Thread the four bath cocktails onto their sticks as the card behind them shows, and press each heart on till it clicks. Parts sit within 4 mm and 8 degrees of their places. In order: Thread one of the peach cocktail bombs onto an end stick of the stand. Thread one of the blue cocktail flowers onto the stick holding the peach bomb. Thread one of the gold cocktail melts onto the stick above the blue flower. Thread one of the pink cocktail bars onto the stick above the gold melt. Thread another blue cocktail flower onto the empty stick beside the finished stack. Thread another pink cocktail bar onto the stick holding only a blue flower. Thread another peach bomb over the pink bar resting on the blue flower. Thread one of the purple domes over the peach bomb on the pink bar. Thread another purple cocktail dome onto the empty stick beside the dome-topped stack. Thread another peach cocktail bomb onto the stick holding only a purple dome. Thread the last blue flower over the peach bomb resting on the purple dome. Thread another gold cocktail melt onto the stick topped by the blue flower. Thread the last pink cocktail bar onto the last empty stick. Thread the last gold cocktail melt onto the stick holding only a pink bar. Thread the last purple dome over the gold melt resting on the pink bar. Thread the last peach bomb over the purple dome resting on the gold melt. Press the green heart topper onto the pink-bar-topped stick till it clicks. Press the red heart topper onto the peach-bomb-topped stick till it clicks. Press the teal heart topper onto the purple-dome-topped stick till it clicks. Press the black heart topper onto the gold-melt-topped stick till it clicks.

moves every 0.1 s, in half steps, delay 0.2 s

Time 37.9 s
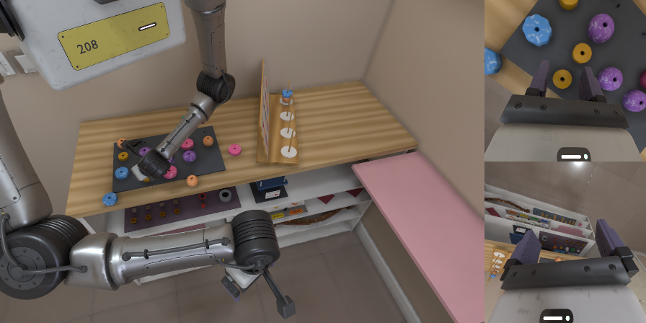C550 R509655295500600500427500432094e427607288 L414701404452574547570500571051e483635442

hold
hold
hold
L502500501500500500484
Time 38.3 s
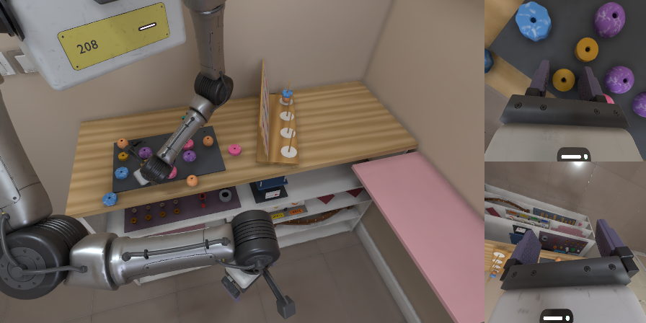C550 R509655295500600500427500432094e427607288 L414706404452574547570500571051e481635440

hold
L500500500
hold
hold
hold
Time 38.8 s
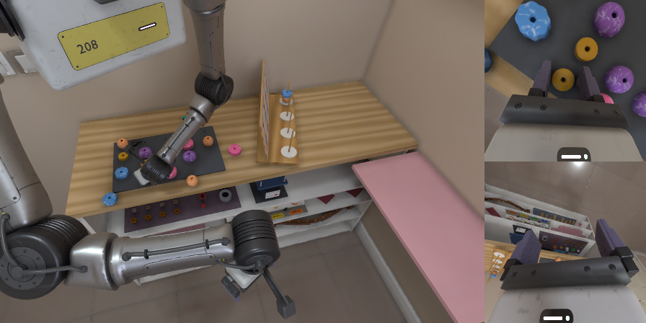C550 R509655295500600500427500432094e427607288 L415706404452574547570500571041e482635440

hold
L500500500500500500497
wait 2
L503472502
L510446510
L539438531500496500500
L568444553501494498500e574478572
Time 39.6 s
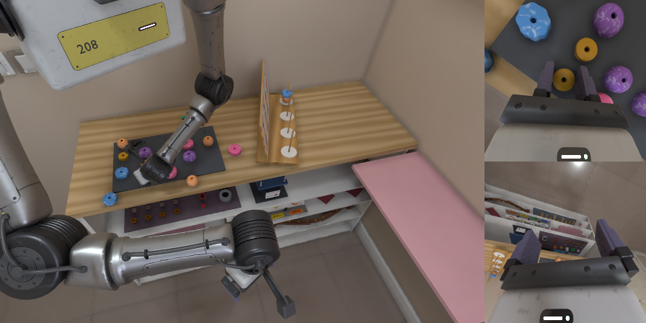C550 R509655295500600500427500432094e427607288 L415704404452574547570500571037e482635441

L589450573501494498500
L593454576500494500500
L595456577502494501500
L595456577502494501500
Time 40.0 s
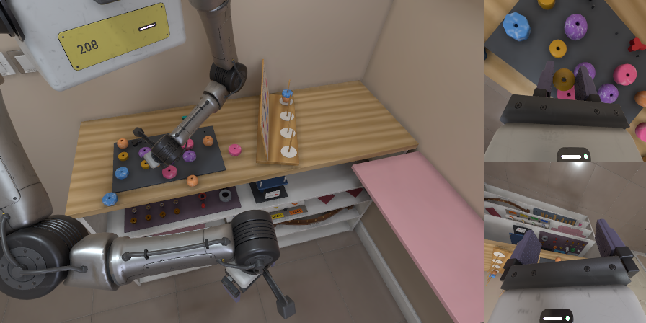C550 R509655295500600500427500432094e427607288 L427692413451575545568500574037e495631455

L595458577500494500500
L595458577500494500500
L595458577502494501500
L596458575502492501500
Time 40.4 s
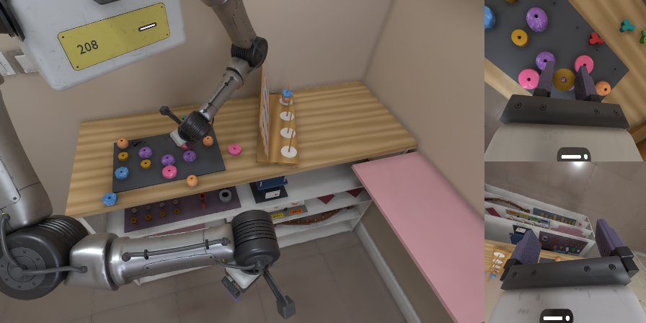C550 R509655295500600500427500432094e427607288 L447683429449575543564500577037e513617472

L593456576500492500500
L595456574500494500500
L593458573500494500500
L593458573500494500500
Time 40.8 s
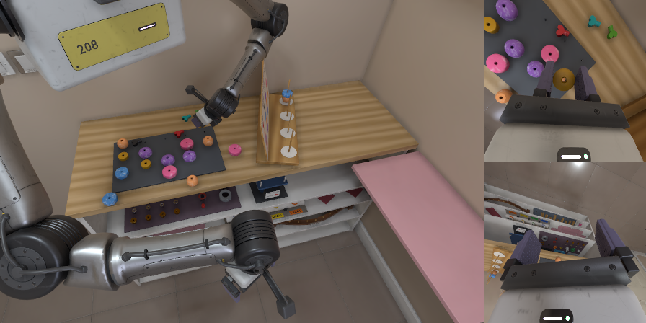C550 R509655295500600500427500432094e427607288 L467673445446574540560500580037e529596486

L593458576500494500500
L593458576500494500500
L595458574500494500500
L593458573502492501500
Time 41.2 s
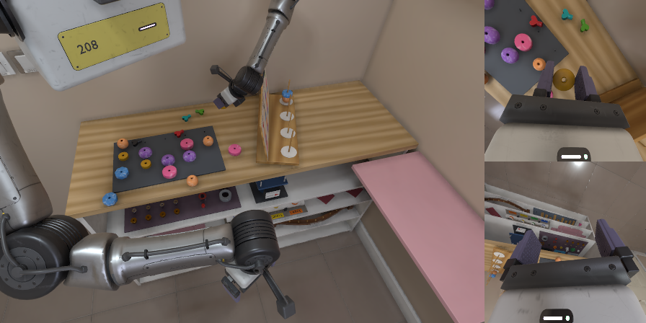C550 R509655295500600500427500432094e427607288 L487664461445574537556500583037e542570491

L595460574502492501500
L595462574500494500500
L596474575501494498500
L598492577501494498500
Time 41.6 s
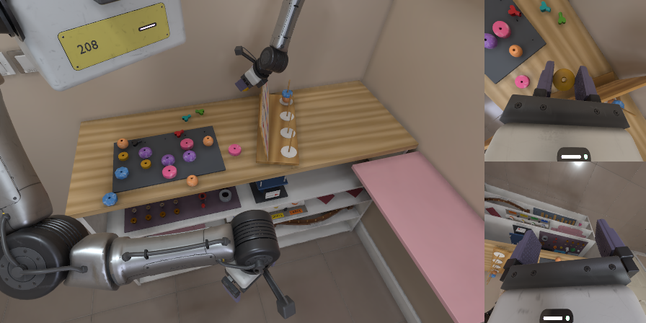C550 R509655295500600500427500432094e427607288 L507655477442574535552500586037e550546490

L597512578500494500500
L595526577500494500500
L592538575500494500500
L590546571500494500500
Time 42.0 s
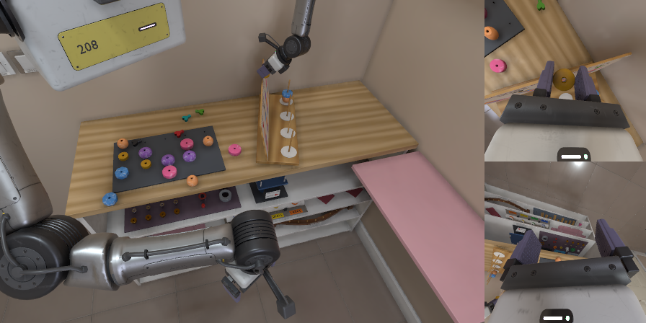C550 R509655295500600500427500432094e427607288 L528653494441574532548500588037e551537488

L586548569500494500500
L578546563500496500500
L556546546500496500500
L532544524
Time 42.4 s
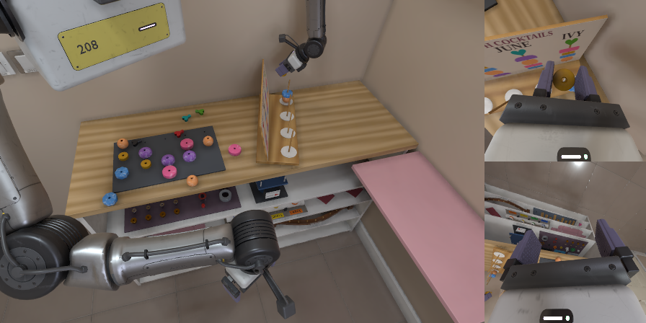C550 R509655295500600500427500432094e427607288 L547661509440575529543500590037e549550490

L512530511
hold
hold
hold
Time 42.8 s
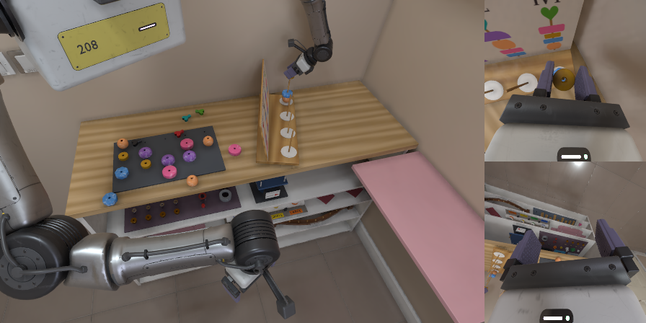C550 R509655295500600500427500432094e427607288 L556669516439575527541501591037e546564490

L498508499
L498516499
L498522499
L498524499
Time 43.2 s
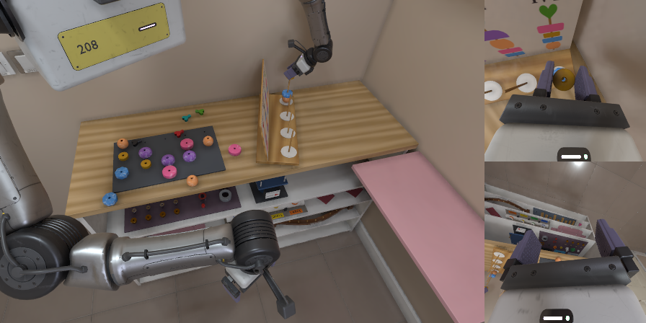C550 R509655295500600500427500432094e427607288 L556670516439575528541500591037e546565490

L500538500
L500552500
L498560499
L498556499
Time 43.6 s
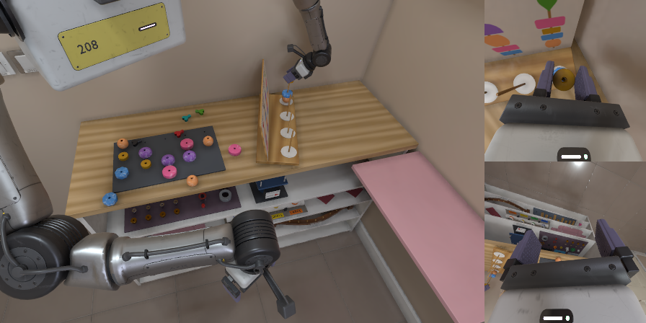C550 R509655295500600500427500432094e427607288 L556676516439575527541500591037e544572489

L501542498
L501526498500500500513
L498512499
hold
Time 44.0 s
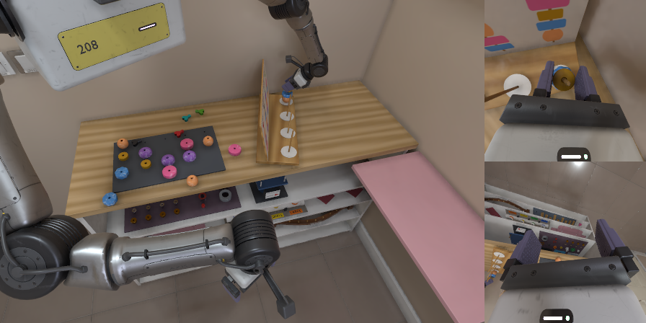C550 R509655295500600500427500432094e427607288 L556687516439574527541500591037e540586484

hold
hold
hold
hold
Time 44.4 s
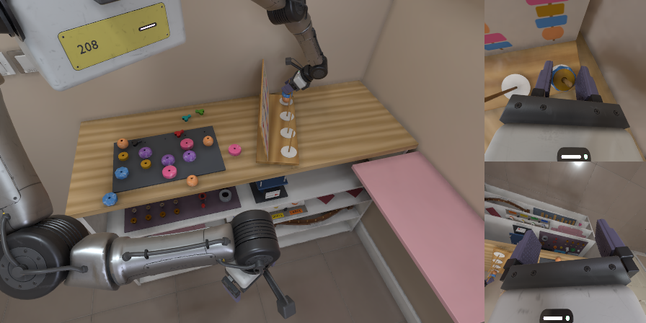C550 R509655295500600500427500432094e427607288 L556689516439574527541500591045e539589483

hold
hold
L513474495
L522448489500502500500
L518426481500508500500e535400526
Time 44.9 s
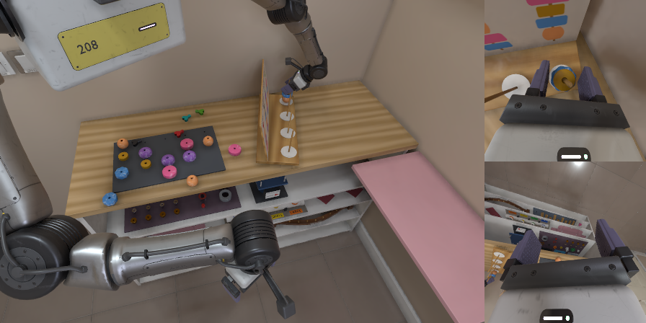C550 R509655295500600500427500432094e427607288 L556688515439574527541500591050e539589483

L498420472500514500500
L478422461500522500517
L458434447500532500500
L442444436501540503500
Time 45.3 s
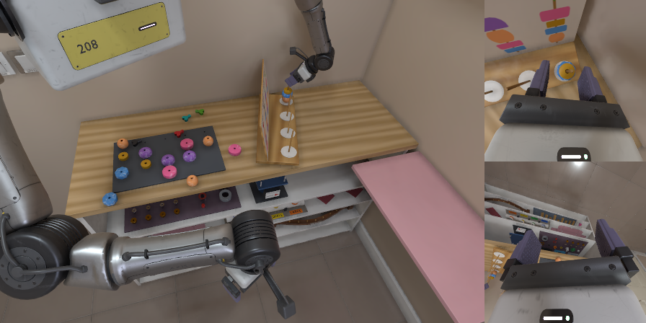C550 R509655295500600500427500432094e427607288 L558673511442575532548500588050e546570488

L433446425501546503500
L427446419499550502500
L425448415499554502500
L423454414500554500500
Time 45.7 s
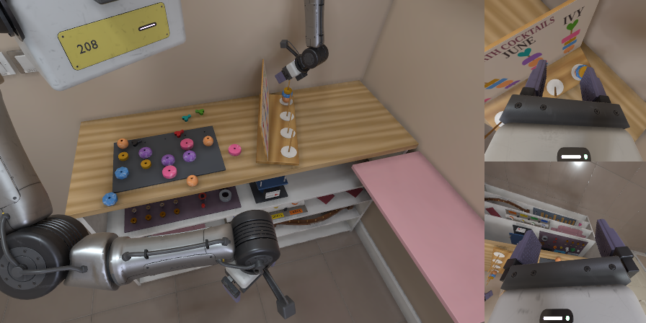C550 R509655295500600500427500432094e427607288 L545660497454574549572500569064e549549489

L424470409500556500500
L422488405500558500500
L420500404499558502500
L420502404500558500500
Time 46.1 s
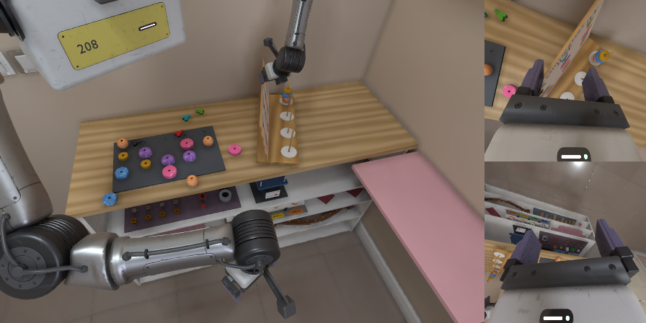C550 R509655295500600500427500432094e427607288 L529652478477574563594500534067e550545489

L421504403500558500500
L423512404500558500500
L431542417502550501500
L444576433502540501500e450636446
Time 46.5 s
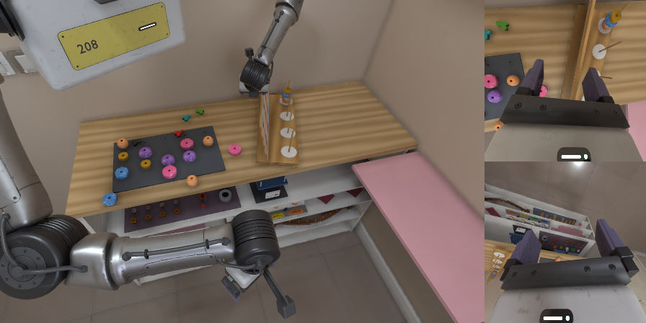C550 R509655295500600500427500432094e427607288 L513652457505575566600500492067e545570488

L462604452500528500500e457606446
L475618469500520500500
L481620478500514500500
L485612480500512500500
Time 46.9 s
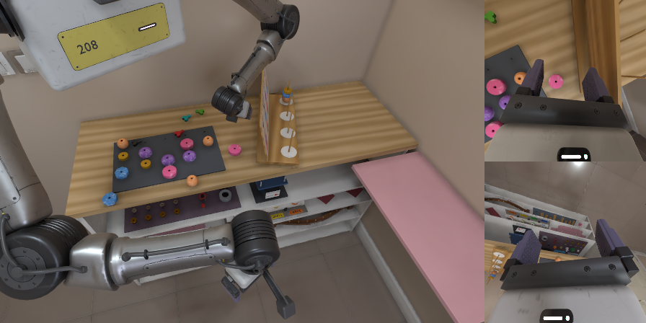C550 R509655295500600500427500432094e427607288 L502670445523574563594500466067e535598478

L489588485497508501500
L491562492497504501500
L497532498
hold
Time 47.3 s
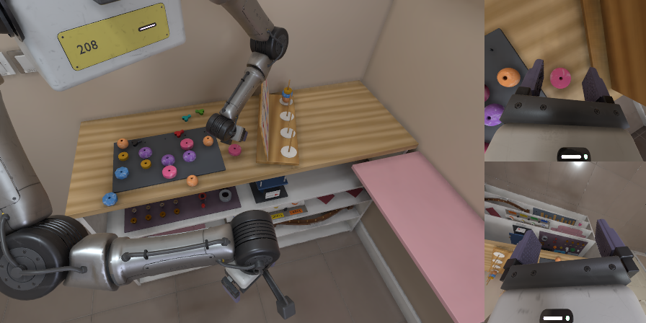C550 R508655294500600500427500432094e427607288 L499691441528574561591500459067e527611469

hold
L502500501
L500504500
L500526500
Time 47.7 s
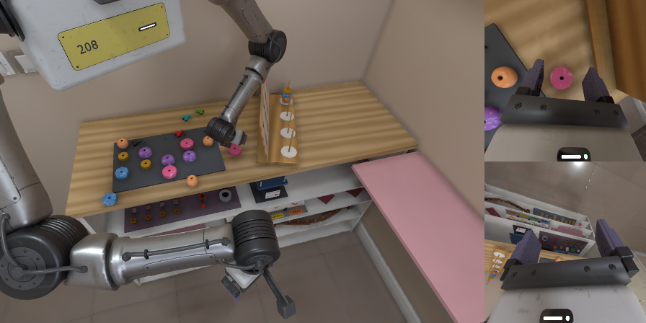C550 R509655295500600500427500432094e427607288 L499694441528575561591500459067e525613468

L501548498
L501558498
L501554498
L500540500
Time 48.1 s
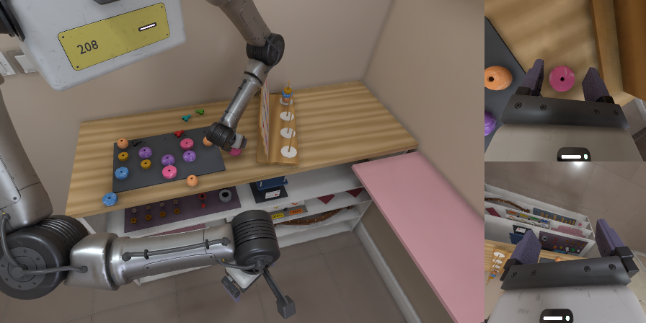C550 R509655295500600500427500432094e427607288 L499700441528574561591500459067e524615466

L500524500
L500510500
hold
L500500500
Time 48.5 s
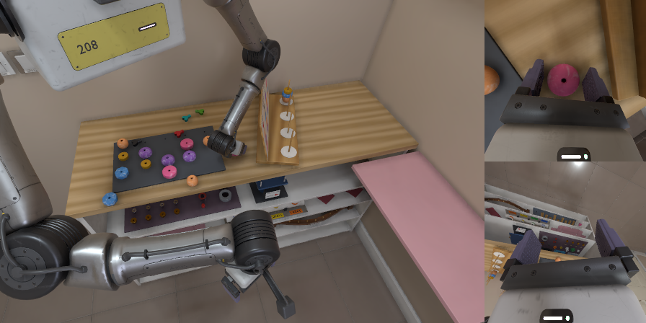C550 R509655295500600500427500432094e427607288 L500708441528574561591500459067e521619463

L500500500500500500483
hold
hold
hold
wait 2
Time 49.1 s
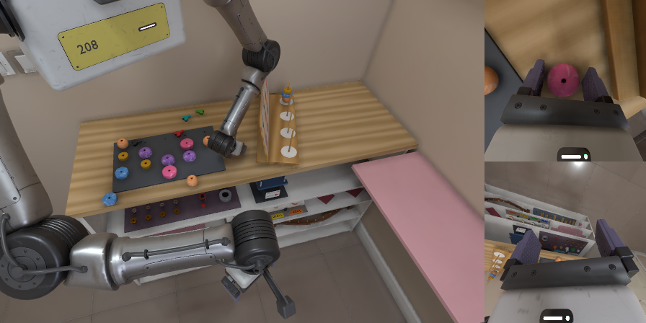C550 R509655295500600500427500432094e427607288 L500708441528575561591500459060e520619463

hold
hold
L500472500
L502440504
L508410513500494500500
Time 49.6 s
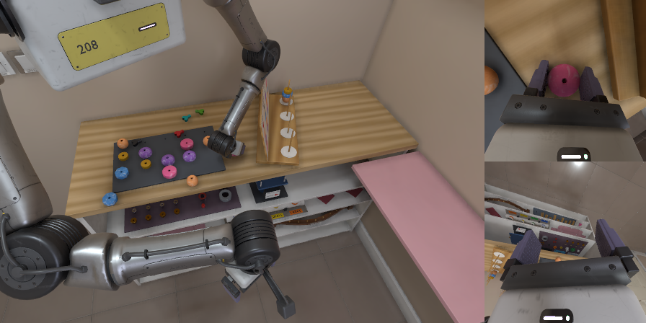C550 R509655295500600500427500432094e427607288 L499708440528575561591500459053e520619463

L515392520502488501500e547444544
L519380525502484501500e551432547
L522378527501482498500e548426550
L520376531501482498500
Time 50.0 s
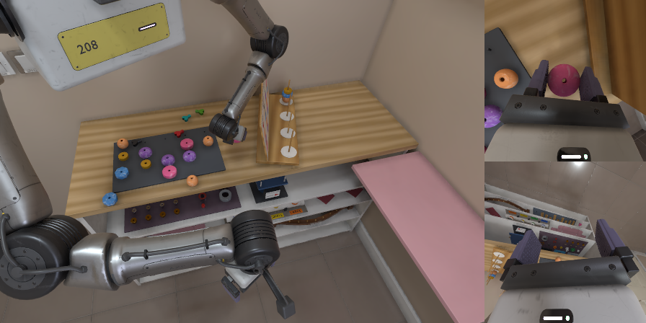C550 R509655295500600500427500432094e427607288 L501688443524575562593500464053e527611470

L522378535500480500500
L530388545502472501500
L541404557503464499500
L555440576503452499500
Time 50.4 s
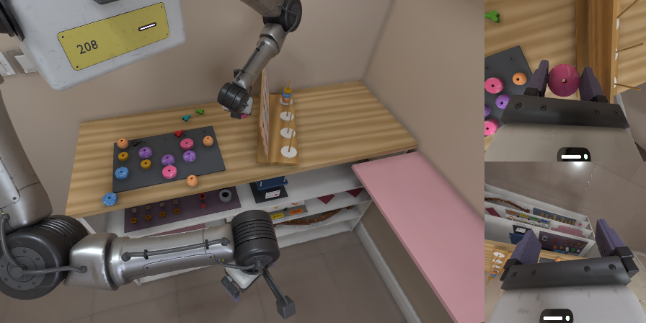C550 R509655295500600500427500432094e427607288 L506662450515575564597500478053e537594480

L566474591500442500500
L572492597500436500500
L570498596500436500500
L569502593500436500500
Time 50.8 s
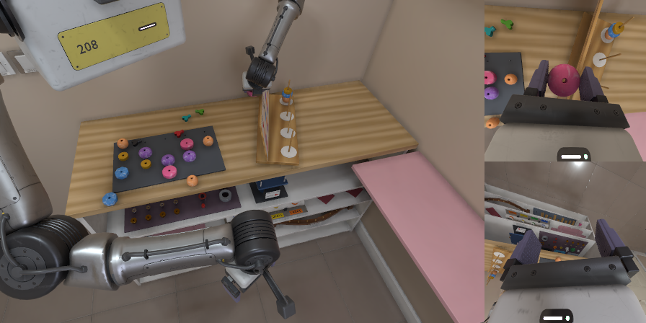C550 R509655295500600500427500432094e427607288 L517652467490574566599500514053e546565489

L569506593500436500500
L572518590500438500500
L570532589500438500500
L568540588500438500500
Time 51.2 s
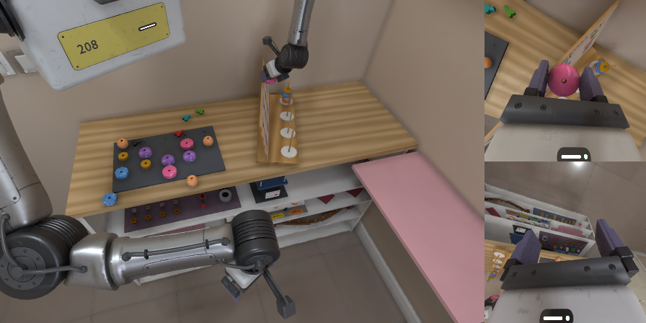C550 R509655295500600500427500432094e427607288 L532653487461574555581500558053e550543489

L568542585498440499500
L564540577499444497500
L558538571501450498500
L543538554500462500500
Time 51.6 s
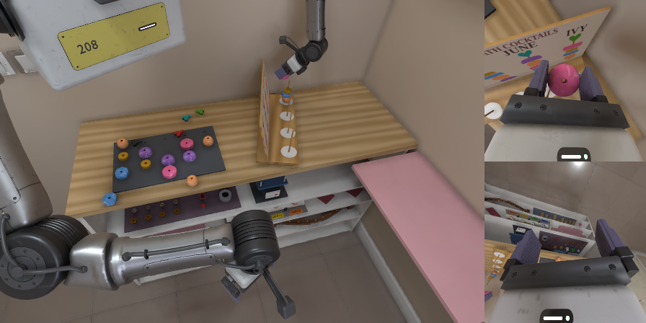C550 R509655295500600500427500432094e427607288 L547661505441574532549501587053e549547490

L528540534500476500500
L513530516500488500500
hold
hold
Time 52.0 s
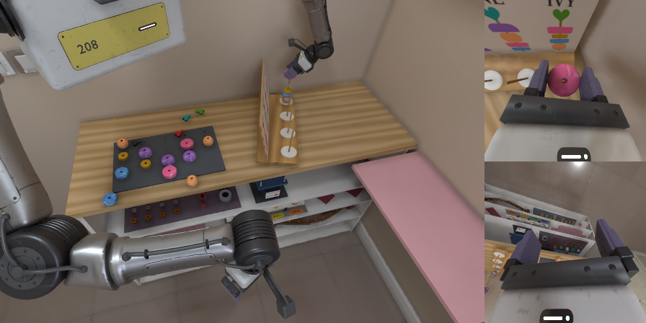C550 R509655295500600500427500432094e427607288 L556669515436575517525500597053e546564490

hold
hold
hold
L498508499
L498516499
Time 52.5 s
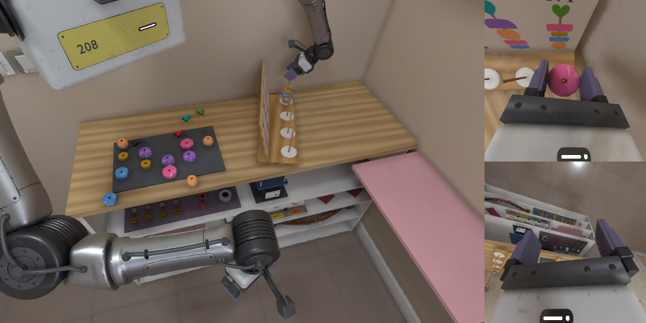C550 R509655295500600500427500432094e427607288 L556670516435575516525500597053e545566490

L498522499
L500522500
L500530500
L500536500
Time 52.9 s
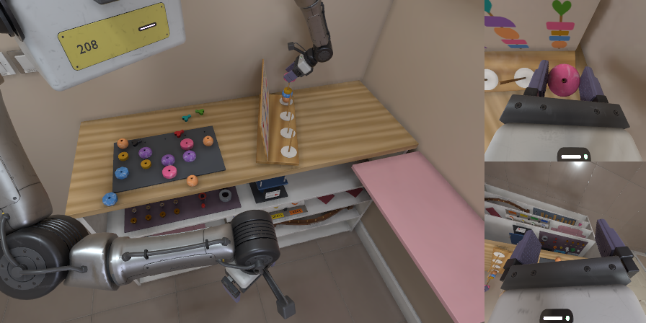C550 R509655295500600500427500432094e427607288 L555672515435575516525500597053e544570489

L498542499
L500540500
L498532499
L501522498500500500513
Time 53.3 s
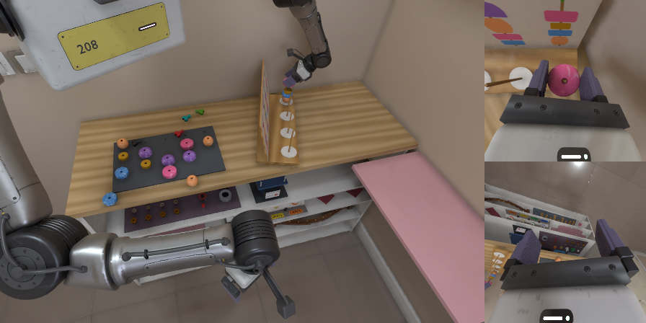C550 R509655295500600500427500432094e427607288 L555680515435575516525500597053e542579487

L500512500
L498504499
hold
hold
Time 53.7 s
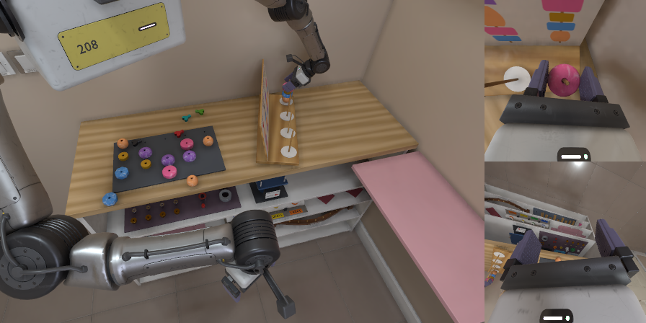C550 R509655295500600500427500432094e427607288 L555685515435574516525500597055e540587483

hold
hold
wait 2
L514474497
L523446491
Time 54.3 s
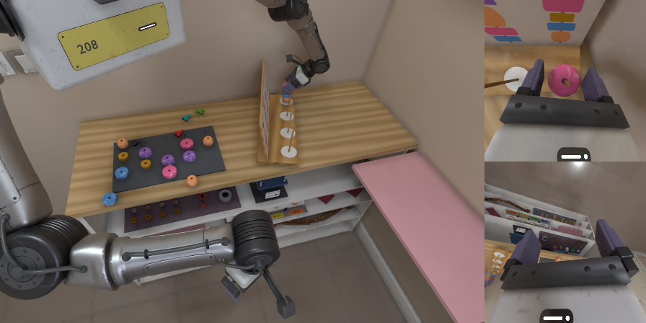C550 R509655295500600500427500432094e427607288 L555685515435574516525500597066e540587483

L507432483
L475432469500498500500
L449436458
L425436446
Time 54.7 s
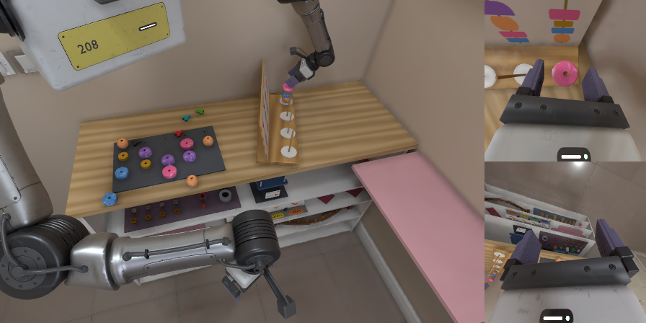C550 R509655295500600500427500432094e427607288 L557674513436575517525500597066e544575487

L404438439499496502497
L396440436
L394446435499494502500
Re500500500 L393456434e505442493
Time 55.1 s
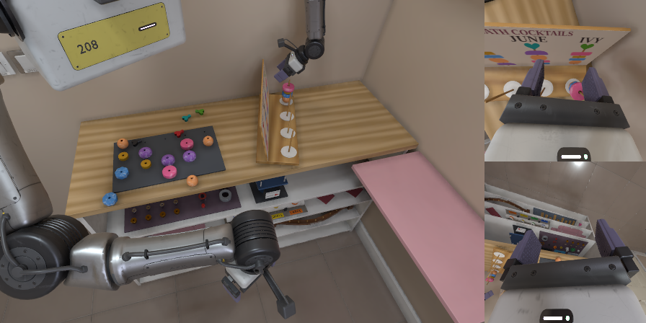C550 R509655295500600500427500432094e427607288 L540661501435575516524500597066e549550490

L389472432500496500500
L389498429500496500500
L389518429501496503500
L389528429499496502500
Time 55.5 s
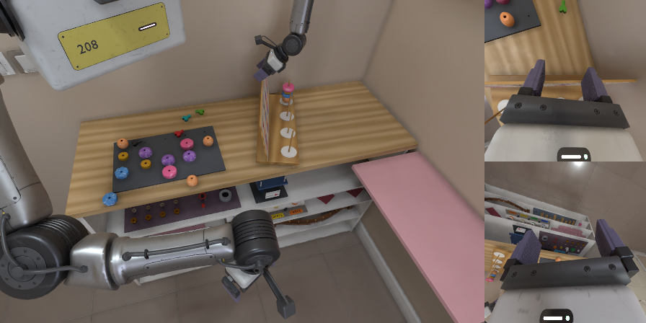C550 R509655295500600500427500432094e427607288 L518653487435575514521499598063e550537488

L389530432499496502500
L390532430500496500500
L390532430500496500500
L390532430500496500500
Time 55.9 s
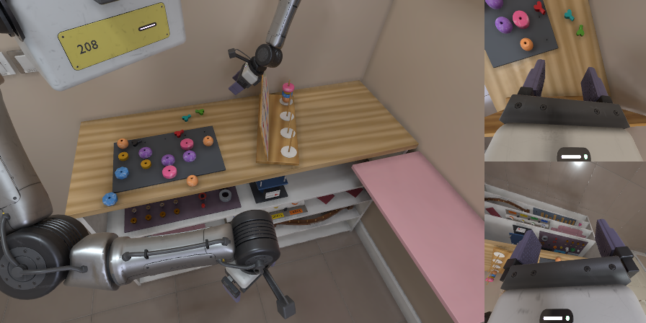C550 R509655295500600500427500432094e427607288 L494659472434574513519500598063e549548491

L391530433500496500500
L390530430
L392530431500496500500
L392532431
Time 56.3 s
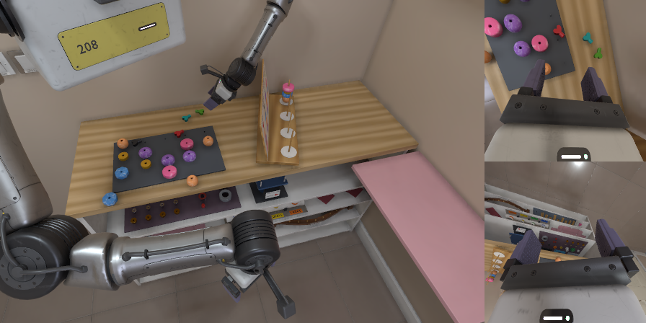C550 R509655295500600500427500432094e427607288 L471665458434574511516500599063e541568493

L391532433500496500500
L389530432
L392530431500496500500
L392530431e406590465
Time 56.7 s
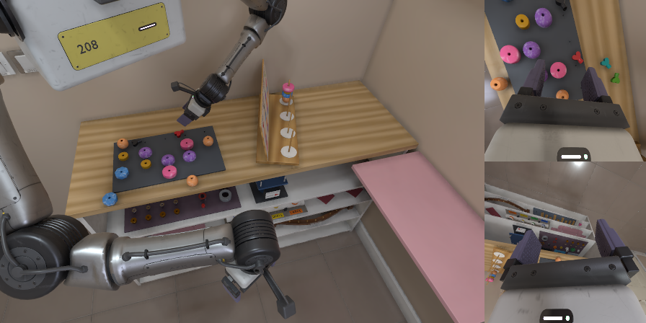C550 R509655295500600500427500432094e427607288 L448672443434574509514500599063e526592492

L391530433500496500500e403582458
L392530431e399574453
L391530433500496500500e396566451
L391530433e397556445
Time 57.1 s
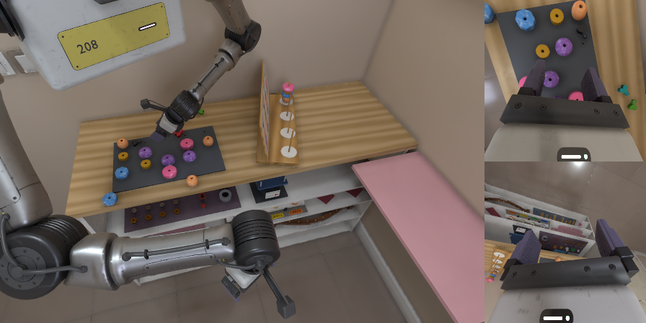C550 R509655295500600500427500432094e427607288 L424679428433574508511500599063e505611485

L394530432498498499500e398546440
L400528434498496499500e404536439
L412528445e417528444
L437532462500498500500
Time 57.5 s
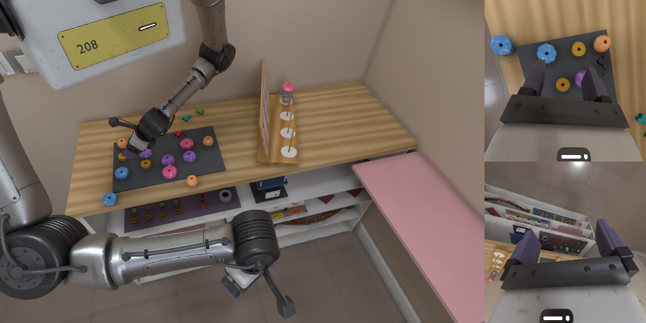C550 R509655295500600500427500432094e427607288 L401685414433574506509500600063e483624473

L463530477
L485516490
hold
L502500501
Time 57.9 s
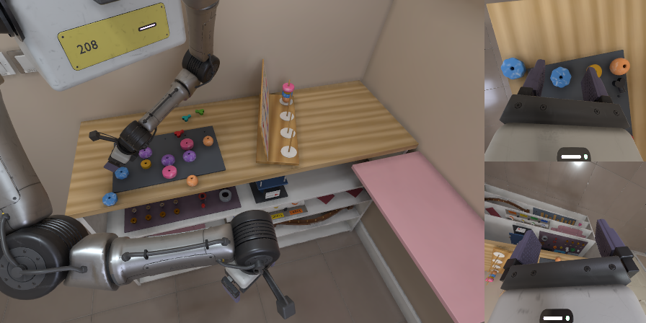C550 R509655295500600500427500432094e427607288 L389691406433574505508500600063e469628463

hold
hold
L501526498
L501550498
L501558498
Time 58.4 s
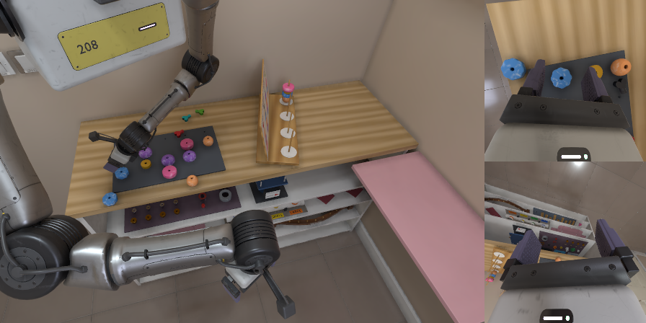C550 R509655295500600500427500432094e427607288 L389692406433574505508500600063e469628462

L502554501
L502542501
L500524500
L500510500
